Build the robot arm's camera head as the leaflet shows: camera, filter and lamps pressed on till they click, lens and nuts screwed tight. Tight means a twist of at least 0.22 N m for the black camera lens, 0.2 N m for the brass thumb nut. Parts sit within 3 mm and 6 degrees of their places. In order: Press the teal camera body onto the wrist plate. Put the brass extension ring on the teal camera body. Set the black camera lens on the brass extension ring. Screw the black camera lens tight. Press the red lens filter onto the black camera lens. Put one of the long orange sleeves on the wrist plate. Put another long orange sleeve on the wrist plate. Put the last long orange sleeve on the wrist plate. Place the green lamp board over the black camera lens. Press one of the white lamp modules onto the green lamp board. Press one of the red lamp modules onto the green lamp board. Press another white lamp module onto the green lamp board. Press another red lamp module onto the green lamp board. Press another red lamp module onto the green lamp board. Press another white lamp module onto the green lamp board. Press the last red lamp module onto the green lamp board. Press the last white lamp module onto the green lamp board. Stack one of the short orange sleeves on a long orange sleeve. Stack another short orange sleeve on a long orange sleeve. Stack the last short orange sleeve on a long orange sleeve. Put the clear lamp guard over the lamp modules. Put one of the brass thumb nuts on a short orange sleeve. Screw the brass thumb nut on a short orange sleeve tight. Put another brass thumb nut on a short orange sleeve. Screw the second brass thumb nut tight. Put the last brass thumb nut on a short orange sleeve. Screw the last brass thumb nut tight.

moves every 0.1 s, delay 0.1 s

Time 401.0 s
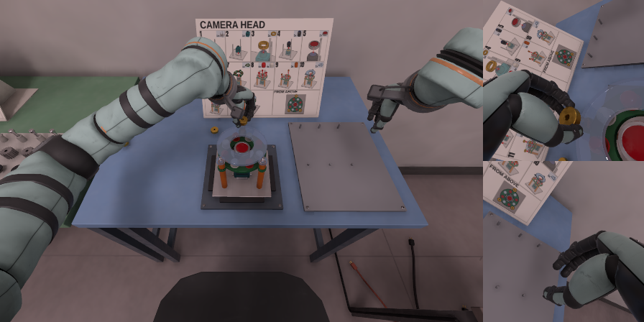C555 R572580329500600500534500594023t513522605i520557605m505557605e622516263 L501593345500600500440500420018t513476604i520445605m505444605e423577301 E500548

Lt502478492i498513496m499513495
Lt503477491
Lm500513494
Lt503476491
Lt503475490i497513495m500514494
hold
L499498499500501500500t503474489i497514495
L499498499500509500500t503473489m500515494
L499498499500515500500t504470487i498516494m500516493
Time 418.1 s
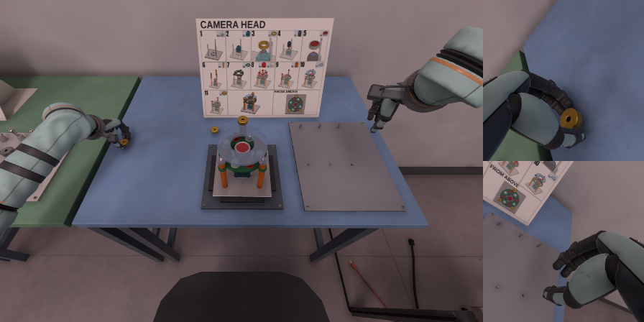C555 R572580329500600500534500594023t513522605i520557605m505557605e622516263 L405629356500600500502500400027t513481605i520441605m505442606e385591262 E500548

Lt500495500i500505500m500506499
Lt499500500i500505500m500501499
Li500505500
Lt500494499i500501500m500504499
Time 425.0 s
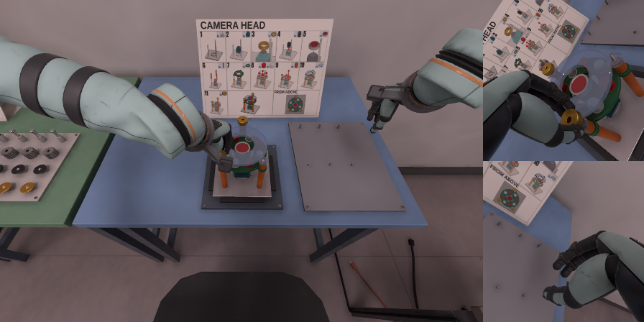C555 R572580330500600500534500594023t513522605i520557605m505557605e622516263 L490592317500600499455499411019t514478605i520448605m506446606e409527297 E500548

L500500499500552499500
L500500499500552499500
L500500499500552499500
L500499499500552498500
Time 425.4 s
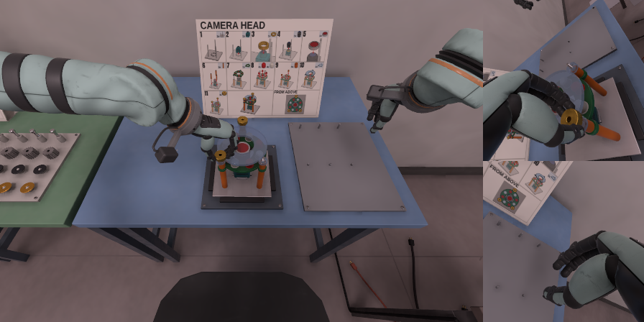C555 R572580330500600500534500594023t513522605i520557605m505557605e622516263 L489592316499600500405499469019t514478605i520447605m506446605e398534292 E500548

L500499499500552498500
L501500499500552499500
L501500499499552500500
L500500498499552500500
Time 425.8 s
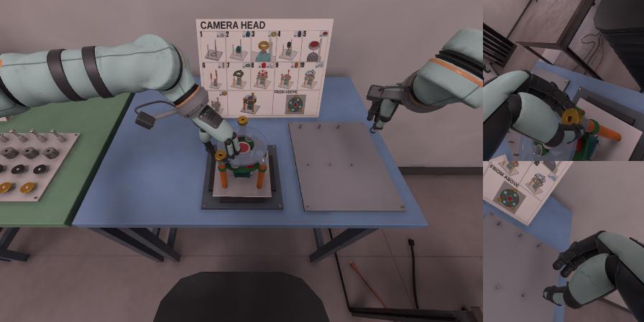C555 R572580330500600500534500594023t513522605i520557605m505557605e622516263 L489592316500600500411500545019t515478605i520447605m506446605e403544297 E500548

L501500498500548499500t499490497i500504499m499505498
L501499499500530500500t500496500i500501500m500502500
L501499499500511500500t500501500i500499500m500499500
L500500498t499501500i499499500m500498500
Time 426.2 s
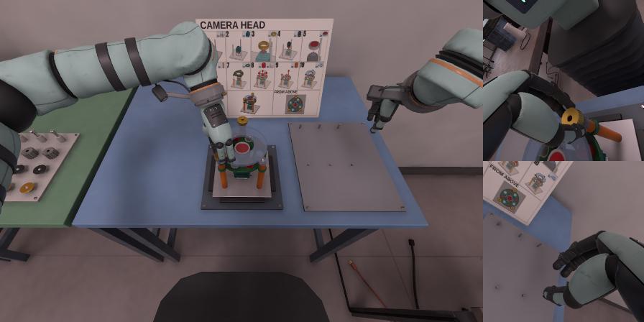C555 R572580329500600500534500594023t513522605i520557605m505557605e622516263 L489592316500600499448501585020t516479605i520446605m506446606e415547303 E500548

Lt499501500i500498500m500497500
L500499499t499501500i500497500m500497500
Lt499504500i500494500m500493500
Lt498506499i500494500m500493500
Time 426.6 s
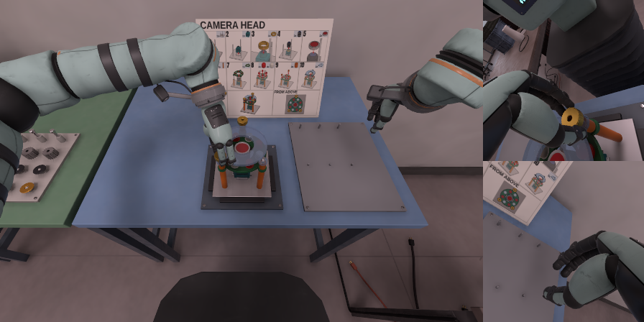C555 R572580329500600500534500594023t513522605i520557605m505557605e622516263 L490592316500600500448501586025t515481605i520444605m506443606e416547304 E500548

Lt498504499i500495500m500495500
Lt498501499
Lt499499500
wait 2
L499499499500481500500
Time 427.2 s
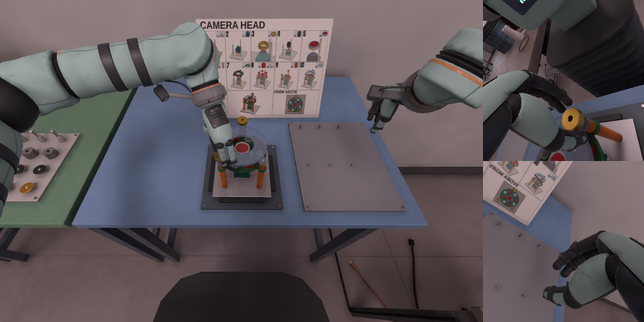C555 R572580329500600500534500594023t513522605i520557605m505557605e622516263 L490592316500600500448501586035t513485605i520438605m506437606e416547304 E500548

L499499499500461501500e469496487
L498498498500454500500
L497498499500453499500
L498498499500452499500
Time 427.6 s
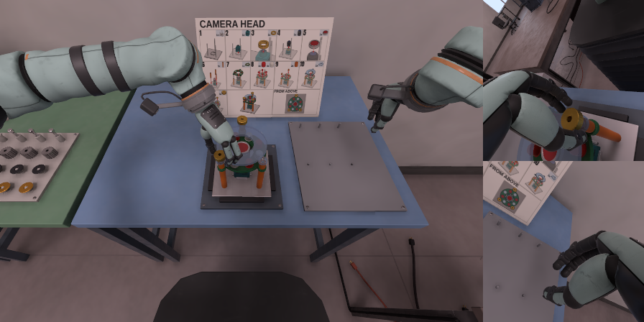C555 R572580329500600500534500594023t513522605i520557605m505557605e622516262 L489592315499600500416500554034t513484605i520438605m506437606e406545299 E500548

L499498499500452499500
L500498499501453499500
L500498499501453500500
L500497498500454500500
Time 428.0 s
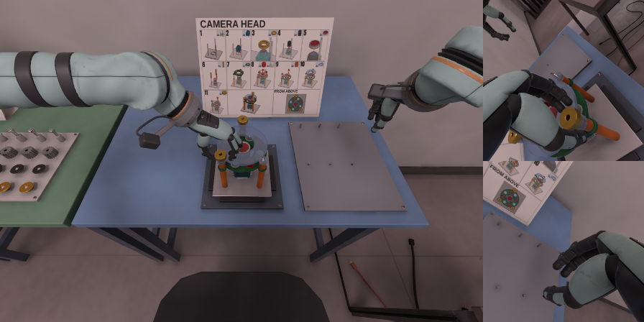C555 R572579329500600500534500594023t513522605i520557605m505557605e622516263 L489592316499600500401499484034t513484605i520438605m506437606e398536292 E500548

L500498498500454499500
L500498499501453499500
L500497499501452500500
L500498499501452500500
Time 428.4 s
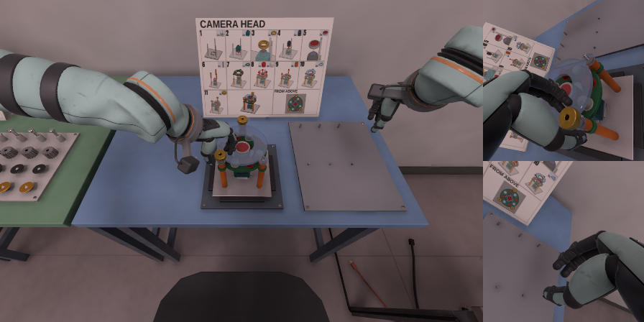C555 R572580329500600500534500594023t513522605i520557605m505557605e622516263 L489592316500600499435499424034t513484605i520438605m506437606e402529293 E500548

L501498499501453500500
L501498499501453501500
L500498499501454501500
L499498499501456501500
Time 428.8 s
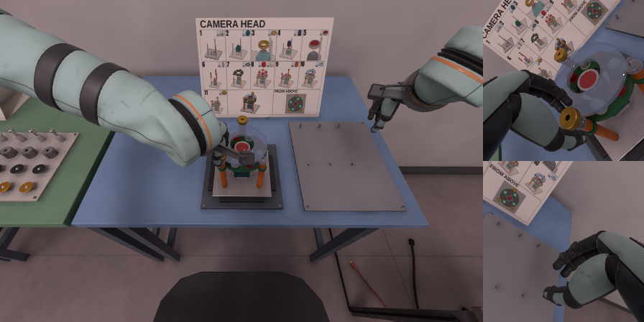C555 R572580329500600500534500594023t513522605i520557605m505557605e622516263 L489592316501600499501499400034t513484605i520438605m506437606e420519299 E500548

L499498499500459501500e556462488
L499499498499459502500e576442465
L498497499500455501500e586445451
L500494500502465500500t500499500m500501500e561470462
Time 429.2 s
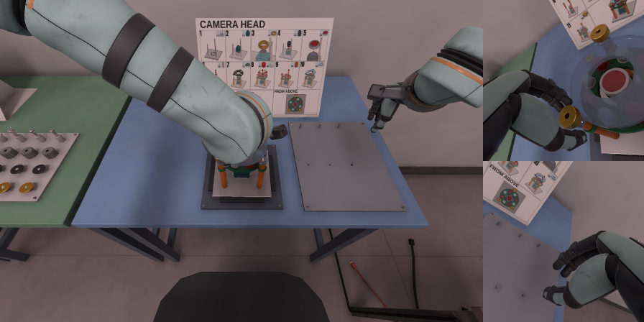C555 R572580329500600500534500594023t513522605i520557605m505557605e622516262 L489593315500600498561499421034t513484605i520438605m506437606e447501292 E500548

L501495500502484500500t500494500i500505500m500506500e526491484
Le507500497
L496499501t500495500i500505500m500506500
Lt500495500i500505500m500506500
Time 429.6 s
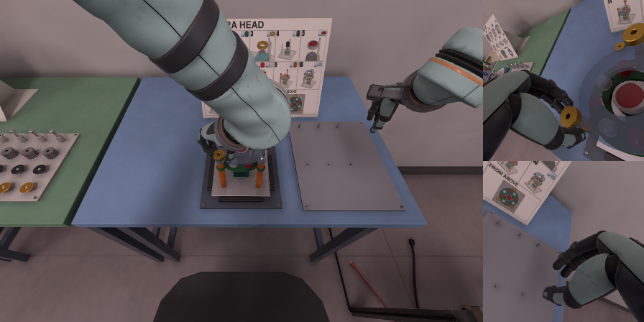C555 R572580330500600500534500594023t513522605i520557605m505557605e621516264 L489592316500600501583500444027t513480605i520441605m506441606e462493283 E500548

Lt499500500i500505500m500506500
Li500505500m500506500
Lt500498499i500501500m500502499
Lt501493499i500502499m499504498
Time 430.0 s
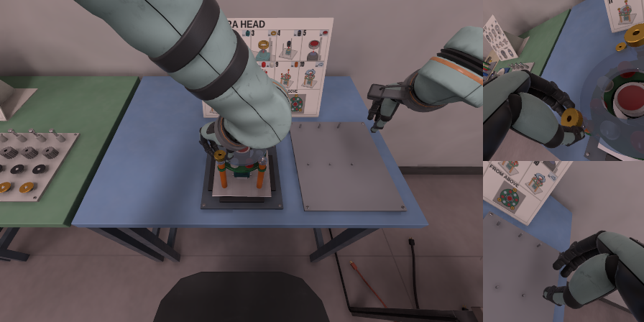C555 R572580329500600500534500594023t513522605i520557605m505557605e622516263 L489592316500600501583500444022t513480605i520445606m506445607e462493282 E500548

Lt501489498i499504499m499506497
Lt501487497i499506498m499507497
L499499498500514500500
L499499499499535500500m500508497
L498499499499548500500t500489497
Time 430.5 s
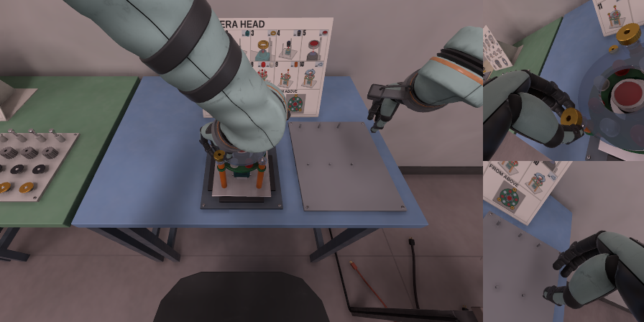C555 R572580329500600500534500594023t513522605i520557605m505557605e621516263 L489592316500600500572500431019t513477605i520446605m505446606e461493283 E500548

L498499499500552499500
L499499499500552499500
L499499498500552499500
L499499498500552499500
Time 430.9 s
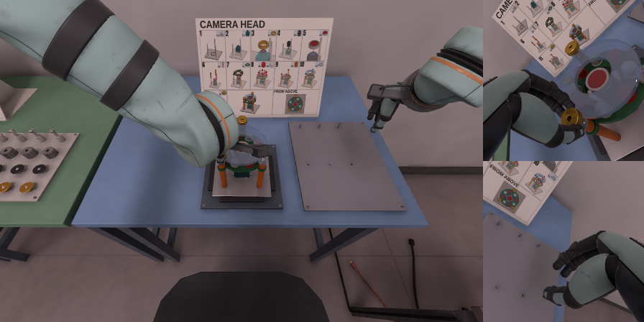C555 R572580329500600500534500594023t513522605i520557605m505557605e622516263 L489592316500600499503499400019t514478605i520446605m505446606e440494287 E500548

L499499498500552500500
L499499498500551500500
L499500498499549499500e479501492
L499500497499543499500
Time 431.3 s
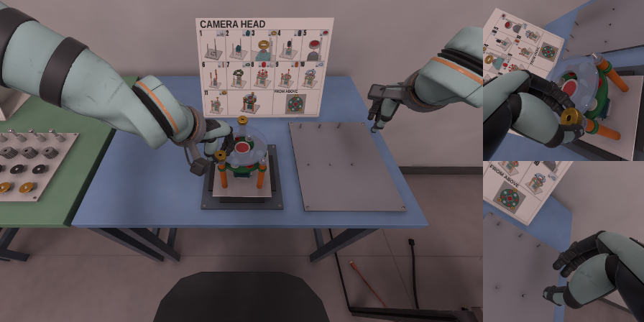C555 R572580329500600500534500594023t513522605i520557605m505557605e622516262 L489592316499600499431499427019t514477604i520446605m505446606e416503288 E500548

L500499498500533498500
L500498501501525498500t499491498m500507497e558465487
L500497502501521500500e536486495
L499499500499522501500e518499503
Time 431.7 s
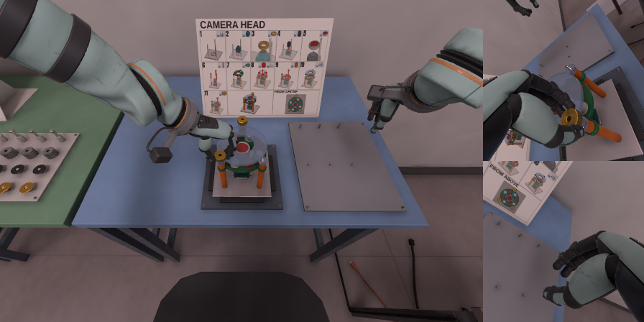C555 R572580329500600500534500594023t513522605i520557605m505557605e622516263 L489592316501600501405501468019t513478605i520447605m505446606e429491283 E500548

L499498500500532500500t499488497i499503499e509507509
L499498499500545500500e500517517
L499499499500551500500e494527524
L499499500500552501500e492534527
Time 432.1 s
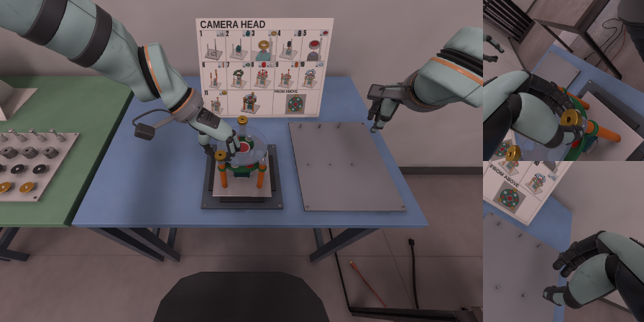C555 R572580329500600500534500594023t513522605i520557605m505557605e622516263 L489592316501600500403501524019t513478605i520447605m505446605e433494286 E500548

L499499500500551501500e498536526
L499499500500550500500t500490498
L500499500500534500500t500496499i500502499m500503499
L501499500500513500500t500501500i500501500m500501500
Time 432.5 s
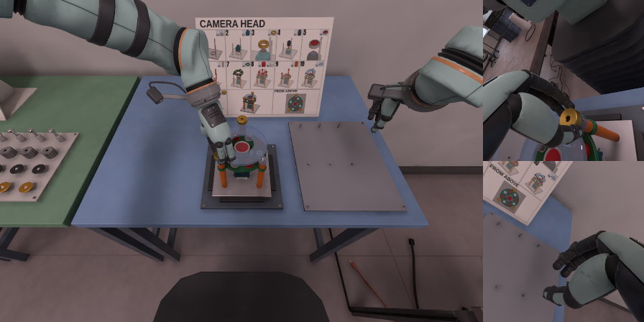C555 R572580329500600500534500594023t513522605i520557605m505557605e622516262 L489592316500600500445500584019t513477605i520446605m505445605e433507296 E500548

Lt499502500i500499500m500499500
Lt499502500m500498500
Lt499503500i500498500m500497500
Lt500505500i500496500m500495500
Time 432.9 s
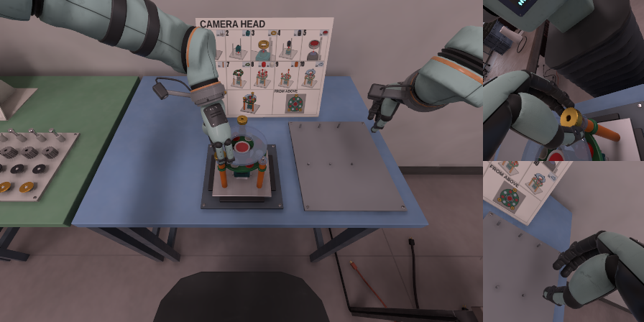C555 R572579329500600500534500594023t513522605i520557605m505557605e622516263 L489592316500600500450500586023t513480605i520444605m505444606e435508297 E500548

L499498499i500493500m500494500
hold
Lt500501500
Li500499500
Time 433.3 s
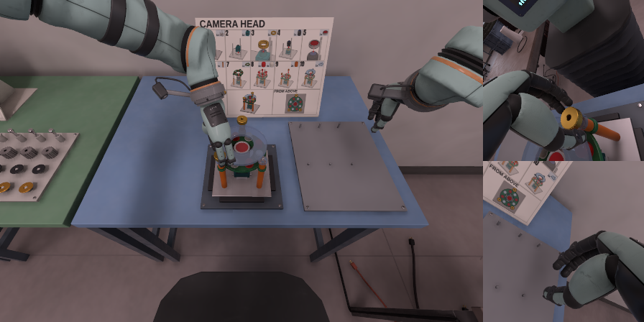C555 R572580329500600500534500594023t513522605i520557605m505557605e622516262 L489592316500600500449500586033t513484605i520438605m505438606e435508297 E500548

hold
hold
L499499499500522500500
L499499499500543500500
L500499499500550500500
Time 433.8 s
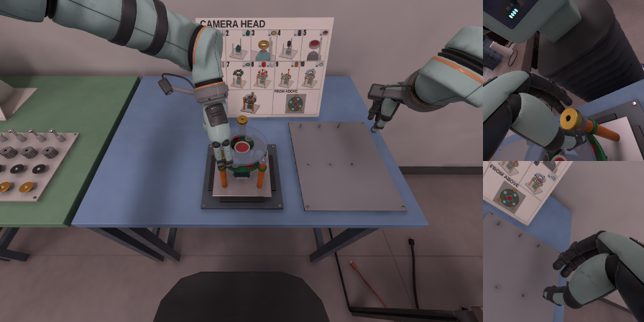C555 R572579329500600500534500594023t513522605i520557605m505557605e622516263 L489592316500600500470500595034t513484605i520437605m505438606e438509298 E500548

L501499499500551500500e536503500
L500499498500550500500
L499498498501550500500
L499498498501551500500
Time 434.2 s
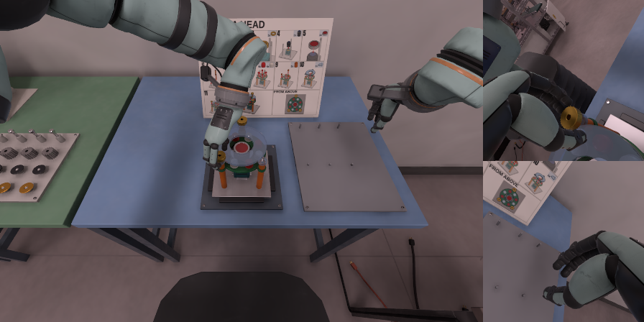C555 R572580329500600500534500594023t513522605i520557605m505557605e621516262 L489592316500600500544500590034t513484605i520437605m505438606e451511298 E500548

L499498499500551501500e526488487
L499499499500551501500
L499499499500551500500
L499498499500551500500
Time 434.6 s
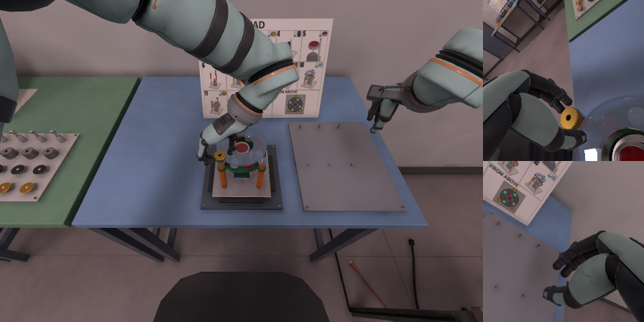C555 R572580329500600500534500594023t513522605i520557605m505557605e621516263 L489592316500600499594500533034t513484605i520437605m505438606e461506294 E500548

L498498499501550500500
L498498498501550500500
L499498498500546500500
L499498498500528500500
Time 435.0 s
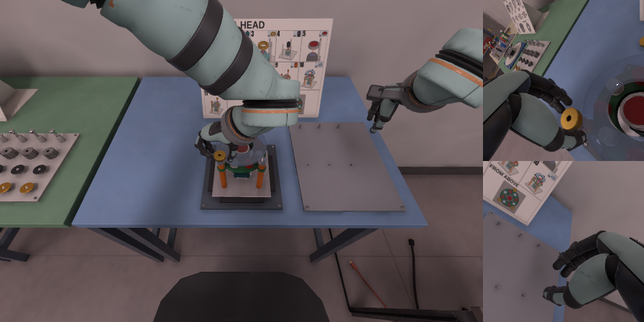C555 R572580329500600500534500594023t513522605i520557605m505557605e621516263 L489592316500600500591500458034t513484605i520437605m505438606e461498288 E500548

L499499499500509500500
hold
Lt500496500i500502500m500504500
Lt500494500i500504500m500506500
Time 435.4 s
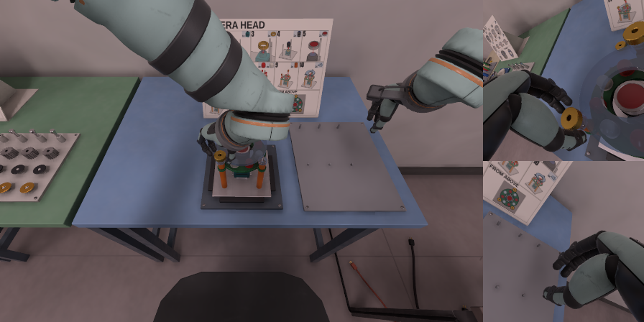C555 R572580330500600500534500594023t513522605i520557605m505557605e621516263 L489592316500600499583500444034t513484605i520437605m505438606e459496287 E500548

Li500504500
Lt500495500i500504500m500506500
Lt500495500i500504500m500506500
Lt500500499i500504500m500506500
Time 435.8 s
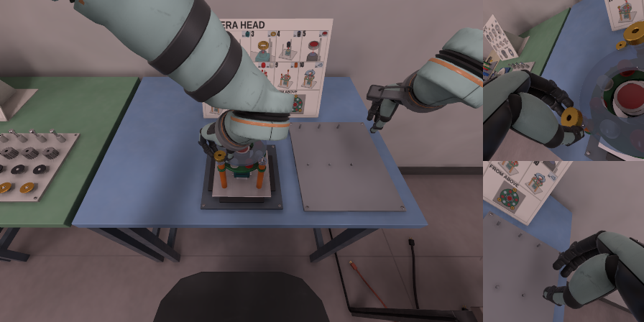C555 R572580329500600500534500594023t513522605i520557605m505557605e621516263 L489592316500600500583500444023t513479605i520442605m505444606e459496287 E500548

Lt500501500i500505500m500501499
Li500505500
Lt500496500i499500500m500504499
Lt500491498i499501499m500506498
L500498498500504500500t501490498m500507498
L499498499500522500500t501492498i500503499
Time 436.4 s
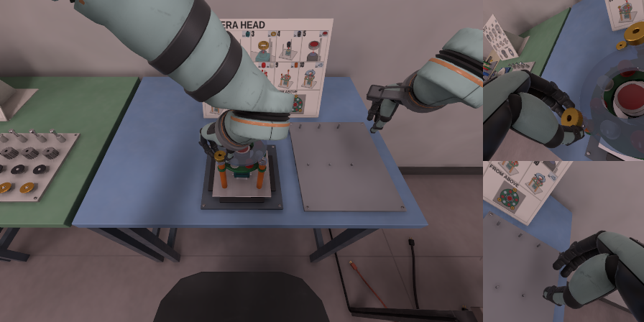C555 R572580329500600500534500594023t513522605i520557605m505557605e622516263 L489592316500600499583500444020t513478605i520445605m505446606e459496287 E500548

L499499499500542499500t500493498
L499498499500550499500t500492498i500504499
L499498499500552500500t500490497
L499499499500552500500t500489497i499504499m500507497
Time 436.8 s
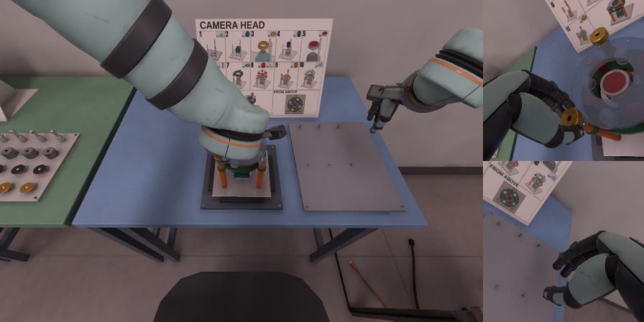C555 R572580330500600500534500594023t513522605i520557605m505557605e621516263 L489592316500600500543500410019t513478604i520445605m505446606e451492285 E500548

L500499499500551499500e459500499
L499499498500551499500e451508502
L499498498500552500500e441521507
L499498499500552500500
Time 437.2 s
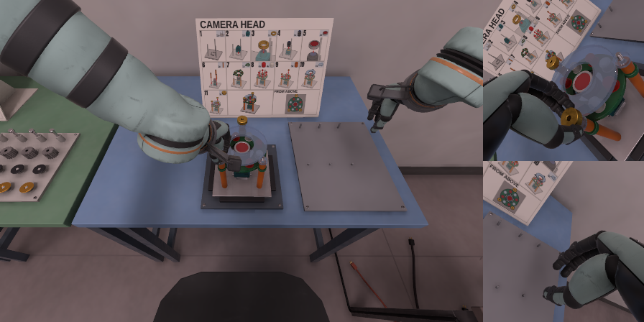C555 R572580329500600500534500594023t513522605i520557605m505557605e622516263 L489592316499600500466500406019t513477604i520446605m505446606e433492284 E500548

L499499499500551499500
L500499499500551499500
L501498500500551499500
L500498500499551500500
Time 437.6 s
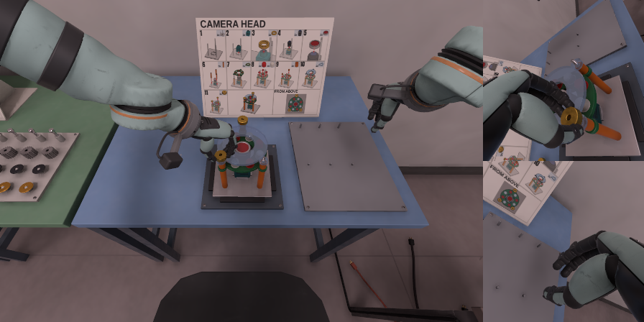C555 R572579329500600500534500594023t513522605i520557605m505557605e622516262 L489592316500600501409500459019t514477604i520445605m505446606e426493283 E500548

L499499499499552501500
L499499499499552501500
L499499499500552500500
L499499499500552500500
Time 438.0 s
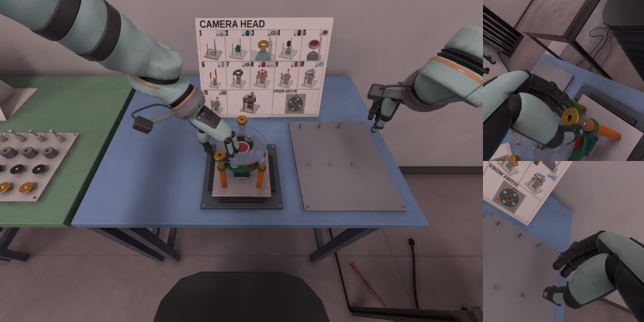C555 R572580329500600500534500594023t513522605i520557605m505557605e621516262 L489592316500600500407500537019t514477604i520445605m505446606e438495287 E500548

L499498499500548500500t499492498i500503499m500505498
L499499499500529500500t500498500i500501500m500502500
L499499499t500501500i500499500m500499500
L499498499500501500500t500502500
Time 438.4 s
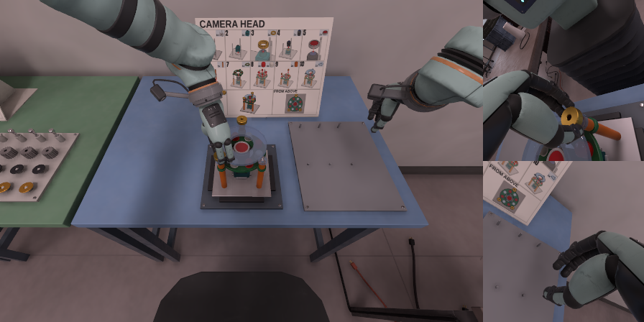C555 R572580329500600500534500594023t513522605i520557605m505557605e621516262 L489592316501600500449500586020t514477604i520445605m505446606e444502293 E500548

Lt500502500i500498500m500498500
L499499499t500503500i500498500m500498500
Lt500505500i500494500m500493499
Lt499504500i500495500m500492499
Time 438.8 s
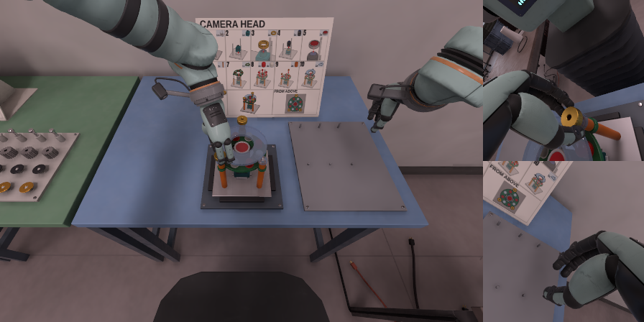C555 R572580329500600500534500594023t513522605i520557605m505557605e622516263 L489592316501600500450500586024t514480604i520442605m505443606e445502293 E500548

Lm500495499
hold
hold
hold
L499499498500478500500
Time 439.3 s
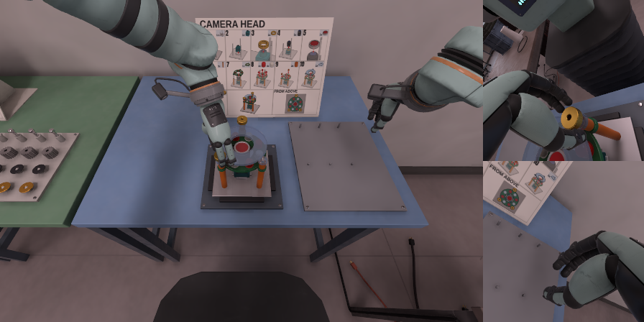C555 R572580329500600500534500594023t513522605i520557605m505557605e622516263 L489592316500600500449500586034t513484604i520437605m505437605e445502293 E500548

L499499498500456500500e483485489
L498498499500448500500
L498498499500447500500
L499498499500447500500
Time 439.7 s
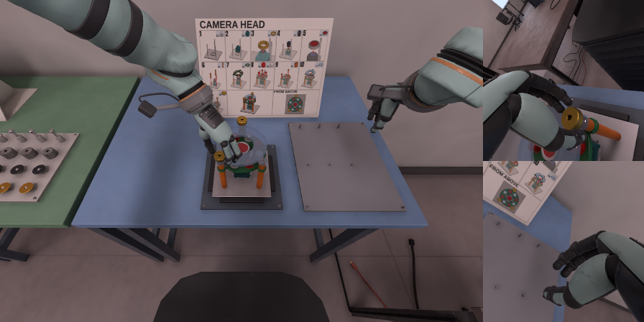C555 R572580329500600500534500594023t513522605i520557605m505557605e622516263 L489592316500600500413500549034t513484604i520437605m505437605e439497289 E500548

L499498499500447499500
L499499499501448499500
L499499499500448500500
L497499498500448501500e465522508
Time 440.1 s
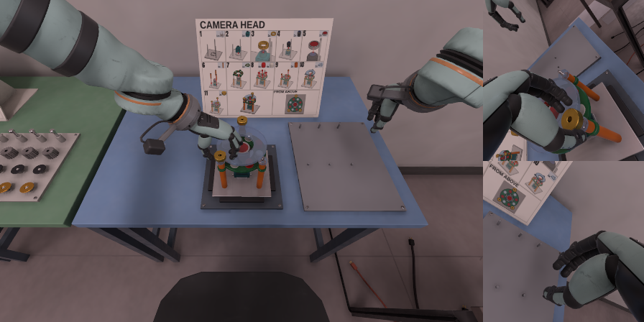C555 R572580329500600500534500594023t513522605i520557605m505557605e622516263 L489592316501600500404501472034t513484604i520437605m505437605e429493284 E500548

L497498498500448501500e485518511
L498497499501447500500
L500497499501447500500e533498509
L501498499501448500500
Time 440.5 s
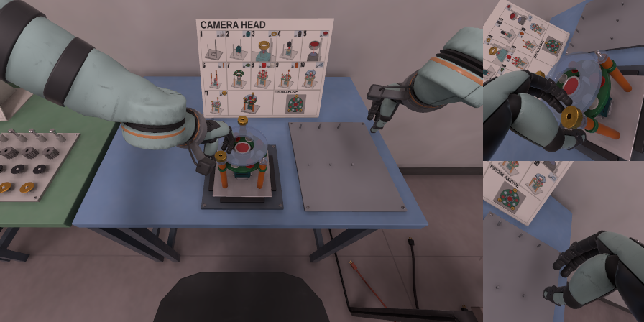C555 R572580329500600500534500594023t513522605i520557605m505557605e622516263 L489592316500600499453499412034t513484604i520437605m505437605e423499287 E500548

L501498498501448500500
L500499499501447501500
L499499499501447501500
L499499498501448500500
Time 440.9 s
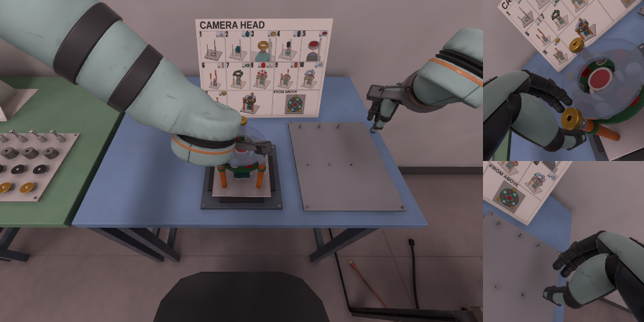C555 R572580330500600500534500594023t513522605i520557605m505557605e621516263 L489592316501600499530499405034t513484604i520437605m505437605e441498290 E500548

L499499498500451500500
L500499498500470501500
L500499498500490501500
hold
